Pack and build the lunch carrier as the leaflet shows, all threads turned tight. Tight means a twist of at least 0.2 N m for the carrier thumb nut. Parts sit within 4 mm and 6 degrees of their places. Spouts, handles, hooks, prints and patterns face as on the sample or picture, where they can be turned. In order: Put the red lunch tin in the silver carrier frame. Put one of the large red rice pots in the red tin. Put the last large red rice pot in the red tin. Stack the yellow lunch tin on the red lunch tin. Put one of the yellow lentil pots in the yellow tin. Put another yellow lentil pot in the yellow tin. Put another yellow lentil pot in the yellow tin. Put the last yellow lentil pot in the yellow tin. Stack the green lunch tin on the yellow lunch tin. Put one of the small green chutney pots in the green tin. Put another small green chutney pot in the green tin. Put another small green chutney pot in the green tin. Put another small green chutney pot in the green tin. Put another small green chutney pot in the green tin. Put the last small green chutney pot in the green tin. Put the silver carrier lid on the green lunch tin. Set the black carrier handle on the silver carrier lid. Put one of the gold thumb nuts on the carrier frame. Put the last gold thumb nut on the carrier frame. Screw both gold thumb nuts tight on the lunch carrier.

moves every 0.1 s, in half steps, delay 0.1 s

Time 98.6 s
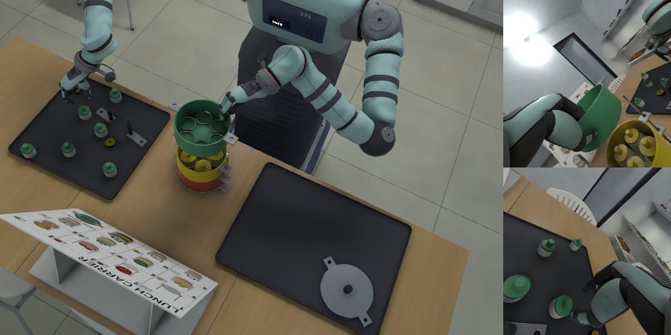C560 R398762453500600500408500461017t513519605i513560606m506537562e422691533 L501726418460588476572547551000t514463602i518454604m504453604e596731410

hold
hold
L502494502500506498500
L502494502500512496500
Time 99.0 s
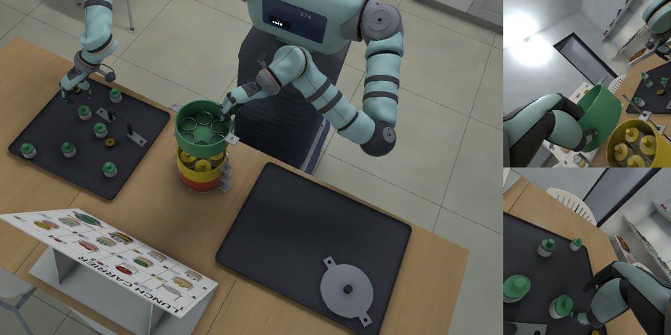C560 R398762453500600500408500461017t513519605i513560606m506537562e422691533 L501726418460588476573547550000t515463602i518454604m504453604e596731410

L502502502500510498500
L502514502500508500500
L502532500
L504544500
